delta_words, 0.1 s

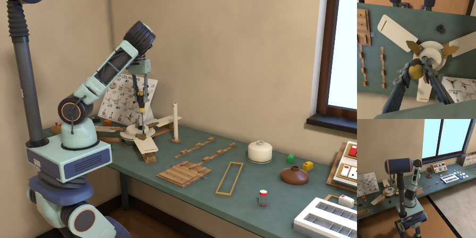R -192 433 1643, 0 100 -2, -93 1 36, 31. Base. Camera 689, -1 31 95, 100 3 0

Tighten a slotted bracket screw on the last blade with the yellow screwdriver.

R right 1 down 1 near 1 cw 28 close 9
